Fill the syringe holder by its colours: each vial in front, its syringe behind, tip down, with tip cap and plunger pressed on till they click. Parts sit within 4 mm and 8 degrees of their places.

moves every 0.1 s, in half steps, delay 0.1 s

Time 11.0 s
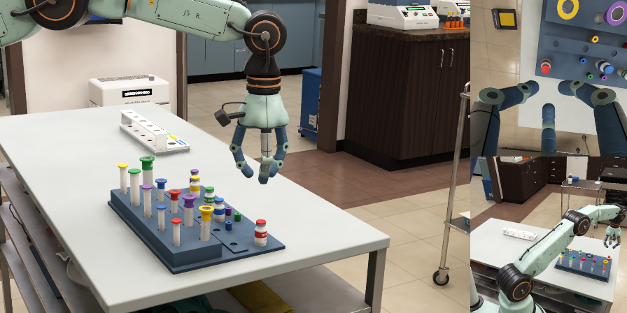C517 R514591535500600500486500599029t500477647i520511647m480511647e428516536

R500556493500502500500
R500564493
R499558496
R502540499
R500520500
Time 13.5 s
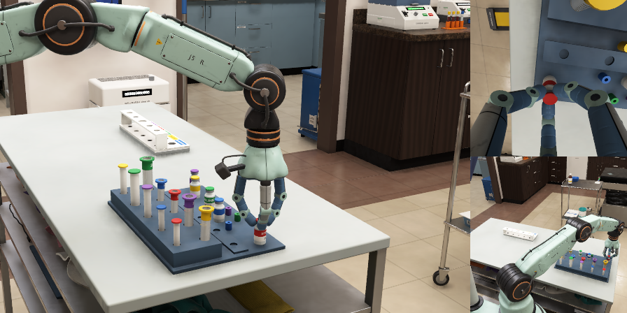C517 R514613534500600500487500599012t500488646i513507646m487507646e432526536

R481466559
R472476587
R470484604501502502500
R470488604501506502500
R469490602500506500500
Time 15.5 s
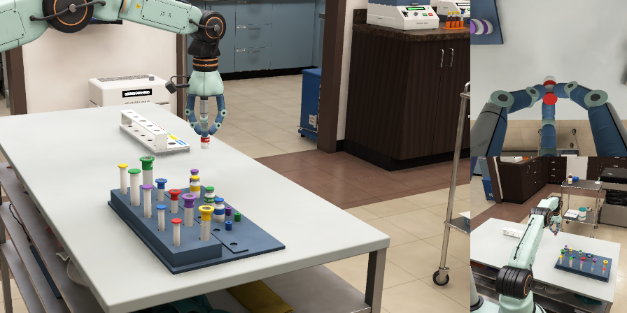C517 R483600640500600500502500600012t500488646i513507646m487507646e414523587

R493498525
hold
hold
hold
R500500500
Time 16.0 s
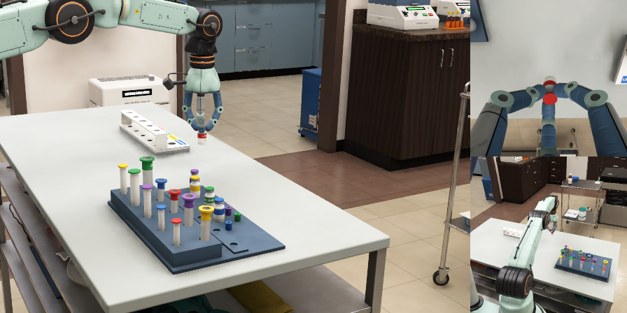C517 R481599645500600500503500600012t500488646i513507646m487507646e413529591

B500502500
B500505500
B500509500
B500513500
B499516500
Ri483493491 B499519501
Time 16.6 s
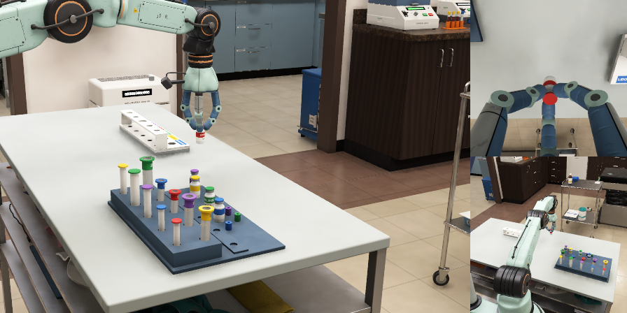C517 R480599648500600500503500600012t500488646i513507646m487507646e412529594

B500522501
B500525500
B500528500
B500530500
B500532501
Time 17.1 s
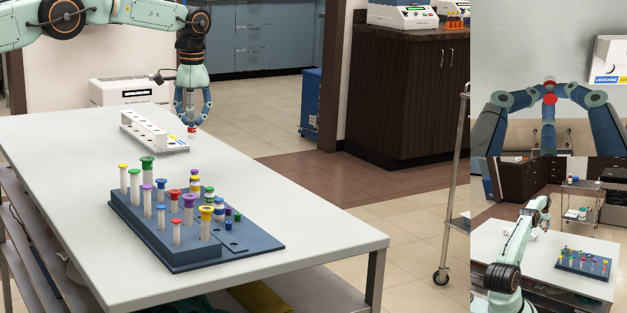C517 R473599659500600500503500600012t500488646i513508646m487507646e405529606

B500534501
B500535501
B500537500
B500538500
B500538500
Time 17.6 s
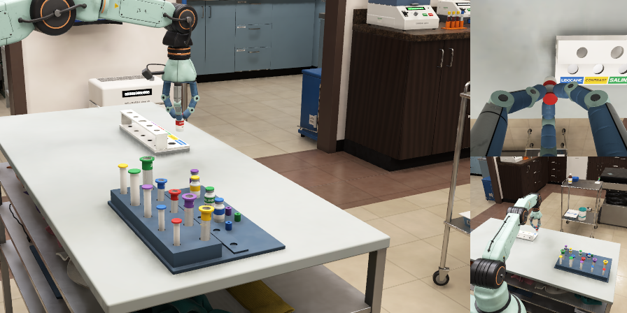C517 R464599676500600500503500600012t500488646i513508646m487507646e396529623

B499538501
B499537501
B500537501
B500537500
B500535500
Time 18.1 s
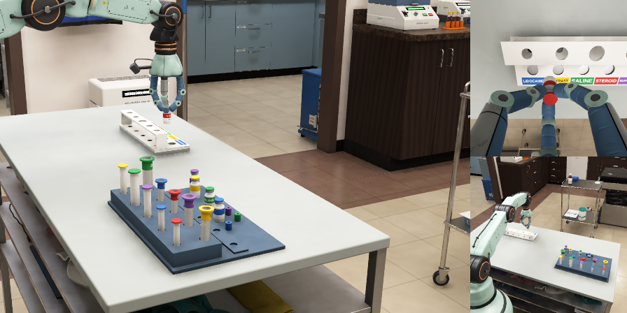C517 R453599695500600500502500600012t500488646i513508646m487507646e386529641

B500533500
B500531501
B500529501
B500526500
B500524500
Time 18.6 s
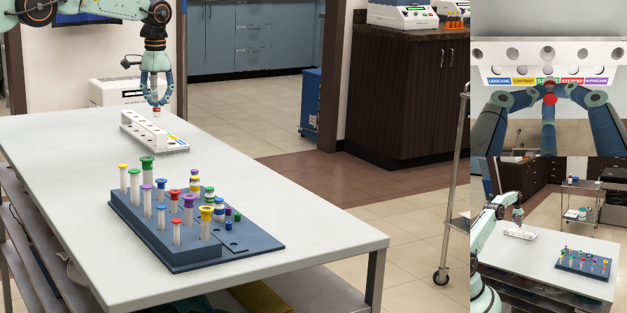C517 R445599711500600500502500600012t500488646i513508646m487507646e377529657

Rt500510495m518493490 B500521500
B500518500
B500514500
B500511501
B500507501
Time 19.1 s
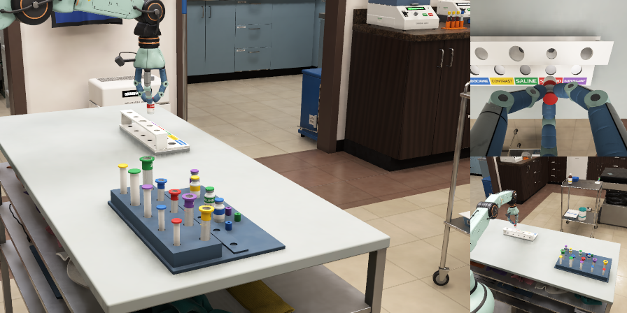C517 R439599721500600500502500600012t500488646i513508646m487508646e372529667

hold
hold
hold
hold
hold
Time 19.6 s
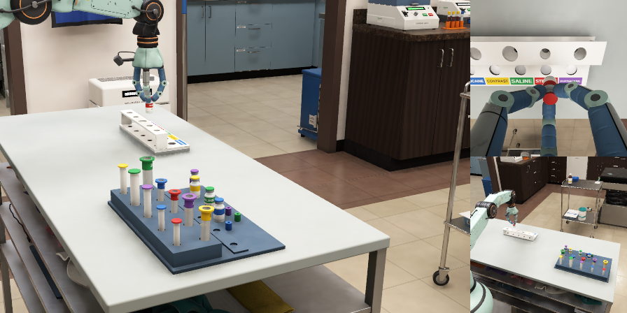C517 R438599722500600500502500600012t500488646i513508646m487508646e371529668

R506514498
R514526495500502500500
R512522496
hold
hold
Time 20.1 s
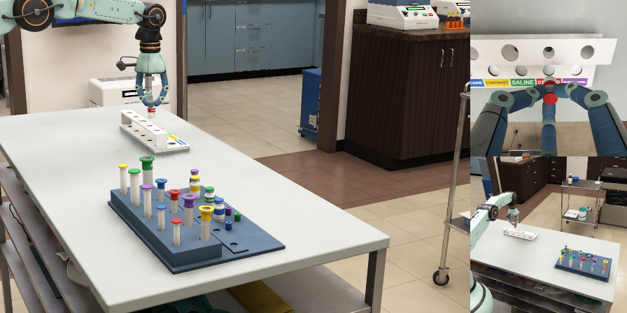C517 R440603722500600500503500600012t500488646i513508646m487508646e372533668

hold
R496518498
R492536496
R494538495
R496532498
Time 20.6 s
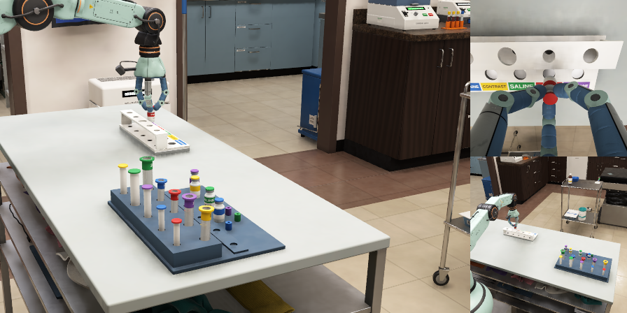C517 R439607721500600500503500600012t500488646i513508646m487508646e372532668

R499526498
R500518500
hold
hold
Ri483494490m517491489
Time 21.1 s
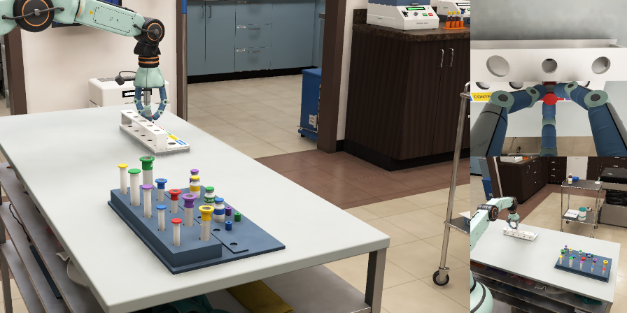C517 R439613721500600500503500600012t500488646i513508646m487508646e372533668

hold
Rt500507496i487495493m513493492
Rt500503499i496498498m505498498
Rt500499500i501500500m500501500
Rt500497500i503501500m498502500
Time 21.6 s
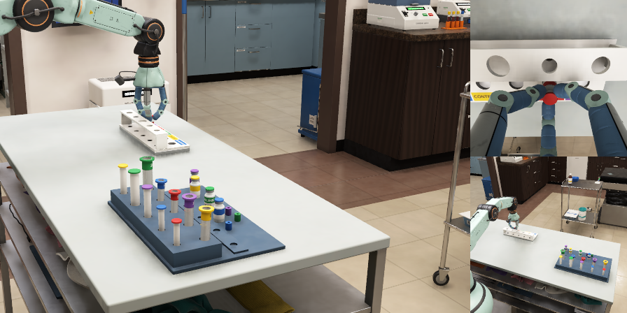C517 R439613721500600500503500600013t500488646i513508646m486508646e372533668

R500502500t500495500i504502500m496503500
Rt500492500i505503500m495503500
Rt500494500i502501500m497501500
Rt500497500m499500500
hold
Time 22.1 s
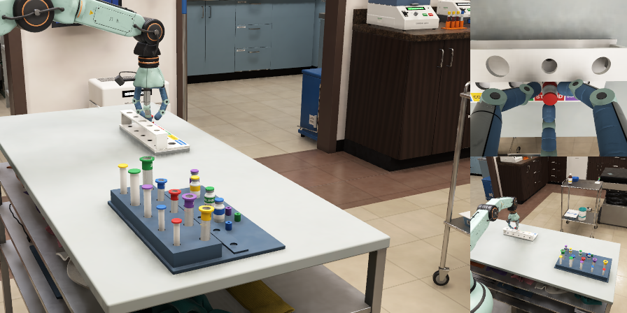C517 R439613721500600500503500600026t500480646i519511646m481511646e372533668

hold
R500474497t500498500i502501500m499501500
R504452485
R515454449
R524472415
R530482396500502500500
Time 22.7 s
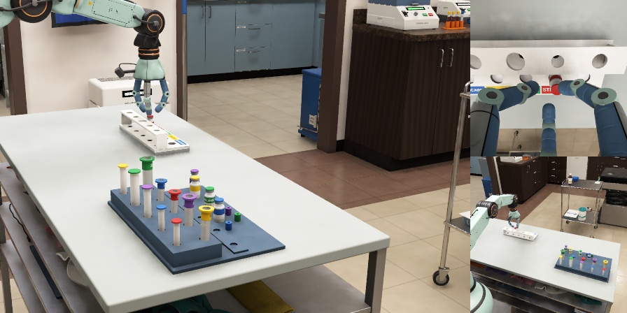C517 R440606716500600500503500600029t500477646i520511646m481512646e372525665

R531490393
R531496393499504498500
R531498393497506500500
R532498392498506501500
R532500395500506500500
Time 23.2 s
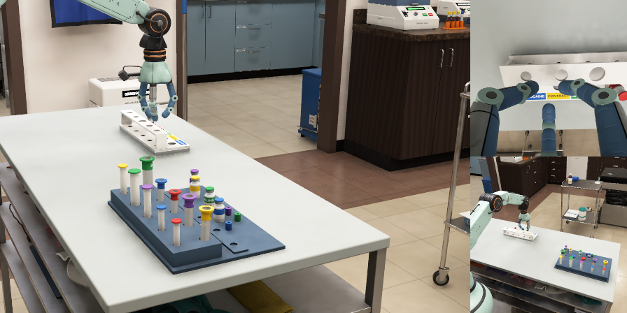C517 R448603687500600500506500600030t500477646i520511646m480512646e375511650

R531502393
R532502392500504500500
R531502393498504501500
R531504393498504501500
R531504393
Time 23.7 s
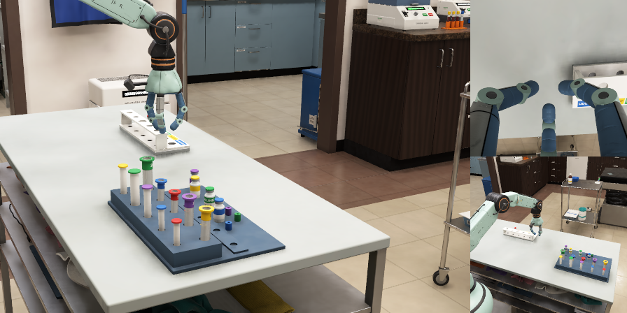C517 R457604657500600500510500599030t500477646i520511646m480512646e380509636

R532502395499504498500
R531502393499504498500
R531504393500504500500
R532504395500504500500
R530504396
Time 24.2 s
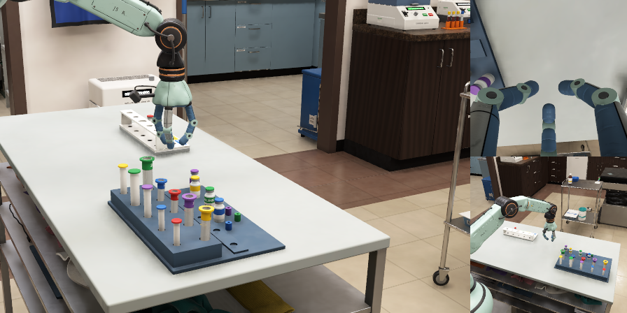C517 R465605627500600500514500599030t500477646i520511646m480512646e384512621

R529504397497504500500
R528502403
R524502421500502500500
R515502447500502500500
R508502474
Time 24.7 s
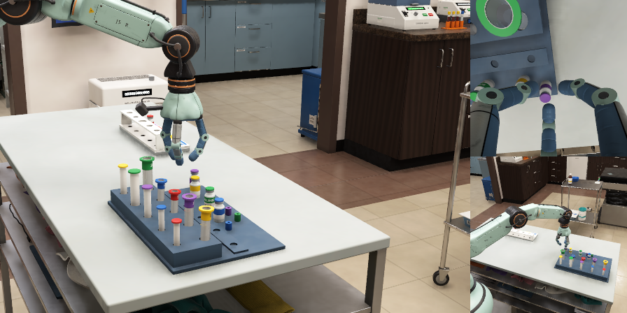C517 R473605601499600500516500599030t500477646i520511646m480512646e389524607

hold
R500500500
hold
hold
B500497500
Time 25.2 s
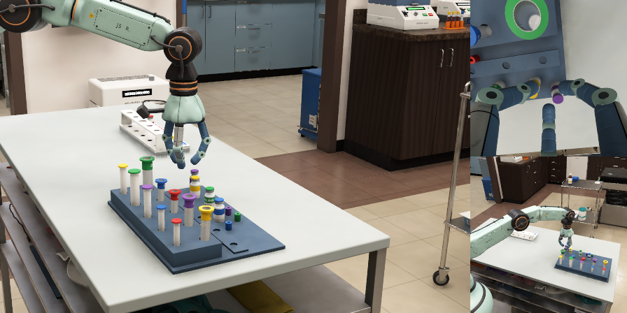C517 R474606597500600500517500599030t500477646i520511646m480512646e389526605

B500491500
B500485500
B500479500
B500475500
B500471500
